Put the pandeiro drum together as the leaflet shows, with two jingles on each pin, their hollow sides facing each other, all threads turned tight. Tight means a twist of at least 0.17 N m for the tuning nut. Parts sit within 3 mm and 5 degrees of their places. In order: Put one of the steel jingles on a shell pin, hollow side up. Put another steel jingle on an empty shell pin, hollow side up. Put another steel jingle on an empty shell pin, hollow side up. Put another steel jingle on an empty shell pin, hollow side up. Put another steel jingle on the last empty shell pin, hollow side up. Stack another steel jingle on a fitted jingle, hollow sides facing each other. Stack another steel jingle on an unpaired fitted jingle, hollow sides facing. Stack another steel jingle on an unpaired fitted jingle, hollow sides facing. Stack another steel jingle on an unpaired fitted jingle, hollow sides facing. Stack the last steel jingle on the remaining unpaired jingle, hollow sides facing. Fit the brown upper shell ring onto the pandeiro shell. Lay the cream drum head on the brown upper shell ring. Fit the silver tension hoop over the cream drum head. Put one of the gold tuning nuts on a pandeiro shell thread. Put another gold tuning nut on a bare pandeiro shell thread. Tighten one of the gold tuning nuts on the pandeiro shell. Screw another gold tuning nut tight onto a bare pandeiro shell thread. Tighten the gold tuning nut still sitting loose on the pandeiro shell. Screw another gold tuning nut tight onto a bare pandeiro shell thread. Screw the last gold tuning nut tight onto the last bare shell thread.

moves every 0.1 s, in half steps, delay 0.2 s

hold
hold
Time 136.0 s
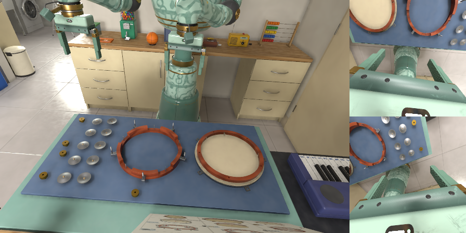C538 R424566418500600500402500520110e456529481 L511576416499600500402499520110e556535472

Le515498489
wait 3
R500498502 L500498502
hold
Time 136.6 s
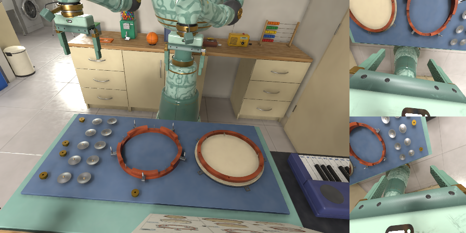C538 R424566418500600500402500520110e456529480 L511576416499600500402499520110e558535470

hold
B501500501
B504501505
B510503512
B516505520
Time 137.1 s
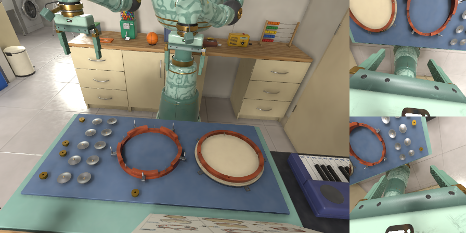C538 R424566418500600500402500519110e456529480 L512576416499600500402499520110e558535470

B521506526
B524507530
B525508531
B523508529
B520506525
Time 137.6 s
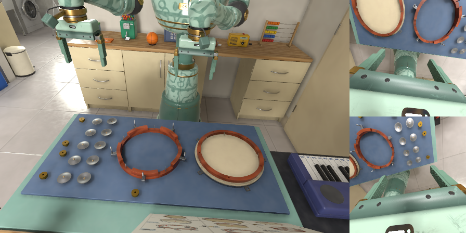C538 R434566400500600500401500511110e460529467 L521576406499600500401499511110e562535465

B516505520
B510503512
hold
hold
hold
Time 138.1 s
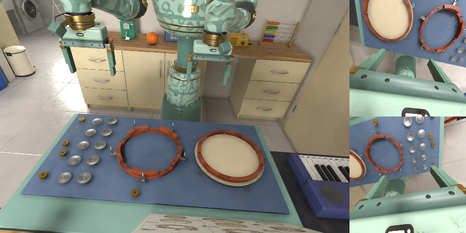C538 R443567386500600500400500504110e465529453 L530576398499600501400499504110e568535459

hold
hold
hold
hold
hold
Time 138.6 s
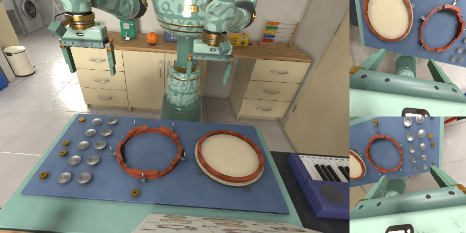C538 R443566386500600500400500504110e465529453 L530576398499600500400499505110e568535459

hold
L507496493498500500500
L516488481496498502500e525496484
L531476468492496501500e547490470
L546466460490494501500e568484460
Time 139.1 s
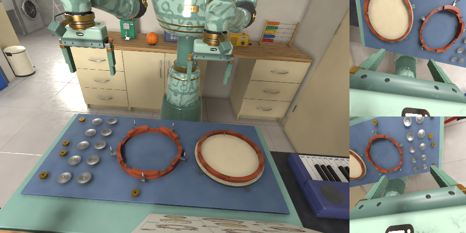C538 R443566386500600500400500504110e465529453 L531575397499600499400499504110e568535459

L556456453490492501500e584474453
L570448452490490501500e599462446
L582440457492488501500e611450447
L591436466496486502500e620436452
L598434478500484502500e622424462
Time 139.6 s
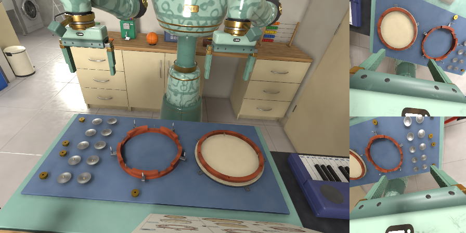C538 R443566386500600500400500504110e465529453 L545565386499600490400499498110e586529448

L605432491502480500500e621414474
L606434505506478501500e614410485
L601438516510476501500e604410499
L592444526512474501500e590416508
L578450529512474501500e573426514
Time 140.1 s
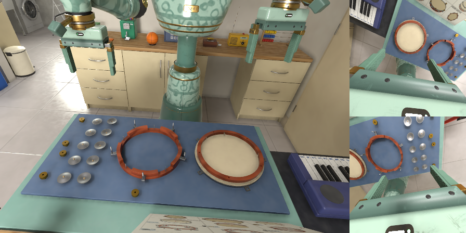C538 R443566386500600500400500504110e465529453 L571548383500600491402498481110e617510440

L562460529512478501500e555442517
L544470524510484503500e539456515
L525484516506490502500
hold
L502498502
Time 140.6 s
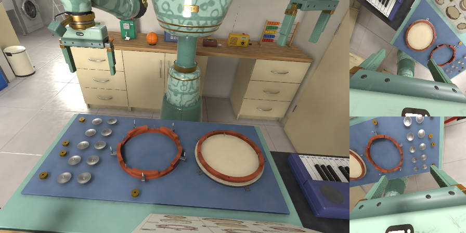C538 R443566386500600500400500504110e465529453 L587538389500600499407500463110e635493443

hold
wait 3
R498498500500496502500
R494496499500492504500
R490494499499488506500
R486494499499484510500e502498498
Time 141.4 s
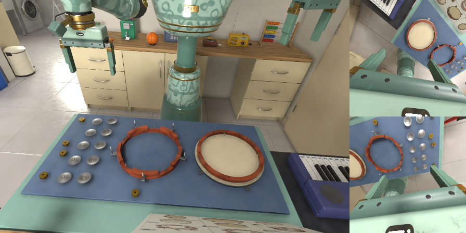C538 R443566386500600500400500503110e465529453 L588538390500600500408500462110e636492444

R484492499501478512500e506498499
R482488498501474514500e504498496
R478486496503470516500e500498498
R474482496504466520500e500498498
R472478496506462523500e502498496
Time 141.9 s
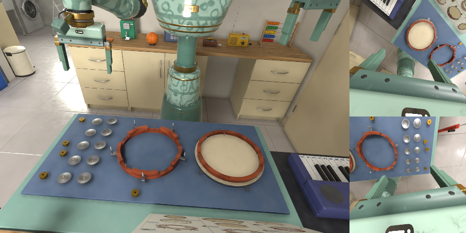C538 R440564386491600500401491487110e465529453 L588538390500600500408500462110e636492444

R470476495506458523500e502498498
R468472495510454525500e502498498
R464468495514452529500e502498496
R464462495517450532500e502498496
R462456495521446534500e502496496
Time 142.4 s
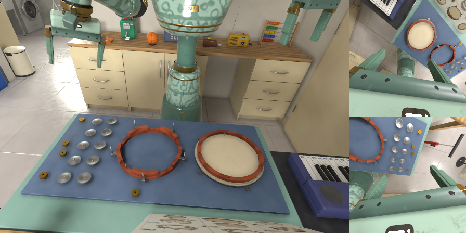C538 R432559384472596498416475452110e466528452 L588537390500600500408500462110e636492444

R462450495525444536500e502496498
R464444495529444539500e502496496
R464438495535444539500
R466432495541446542500
R466424495546446544500
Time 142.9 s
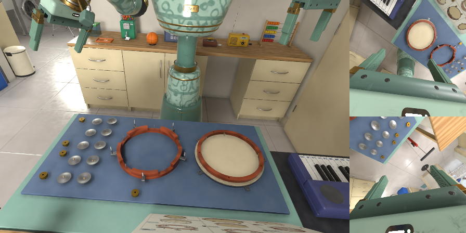C538 R423547383445584496459469415110e466528451 L588538390500600500408500462110e636492444

R468412495552446551500
R468388493557448561500
R471342486555450585500
R488310473528456603500e465516515
R515314463485458601500e441526529
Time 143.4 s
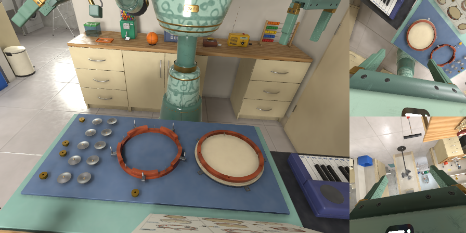C538 R414525381417555493512505401110e467527450 L588538390500600500408500462110e636492444

R537350465449454582500e420526539
R540396473435450557500e404522544
R536438483435446535500e394512547
R531464489440440519500e390504549
R539482489449432510500e391494551
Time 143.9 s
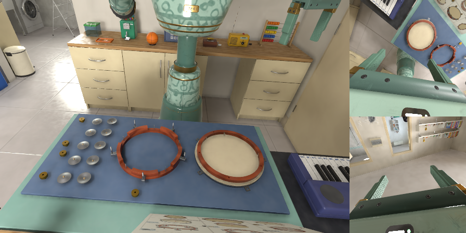C538 R418485373411480460539510408110e452531457 L588538390500600500408500462110e636492444

R564496479463420511500e390482549
R602516454488412525500e393468535
R632542431516414546500e408456514
R639570421535426561500e428452496
R628596431540436568500e443452487
